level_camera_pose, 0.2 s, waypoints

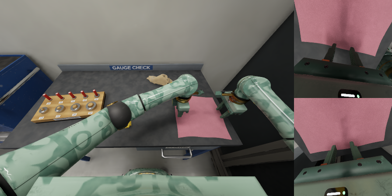R 418 487 278, -1 100 0, 3 0 100, 42. L 182 486 285, 11 99 -1, -4 -1 -100, 42. Base. Head 0 52. Camera 1343, 0 79 62, 100 0 0
R604622319499600500503500600042 L545621321511599499496499400042 B500500500 E500500

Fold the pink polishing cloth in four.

R606628320499600500503500600042 L546627321510599500496500400042
